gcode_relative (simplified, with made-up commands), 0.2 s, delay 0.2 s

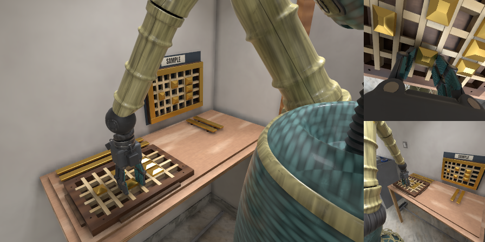R 585 -27 54, -1 -1 -100, -23 -97 1, 51. Camera 96 336 533, 55 -73 -41, -81 -59 -3

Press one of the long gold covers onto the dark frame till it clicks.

G91 G1 X0.1 Y-0.2 Z5.7
